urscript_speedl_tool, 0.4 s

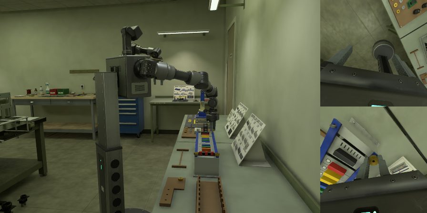R 394 460 1841, 0 100 0, 69 0 72, 24. L -19 127 2283, 0 100 0, 54 0 -84, 110. Base. Camera 605, 0 15 99, 100 2 0

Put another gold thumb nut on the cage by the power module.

speedl(in_tool([-0.001, -0.001, 0.013, 0.00, 0.00, 1.20]), a=5) # right
rq_move(255) # right
speedl(in_tool([0.000, 0.000, 0.000, 0.00, 0.00, 0.00]), a=5) # left
rq_move(0) # left
set_base([0.000, 0.000, 0.000])
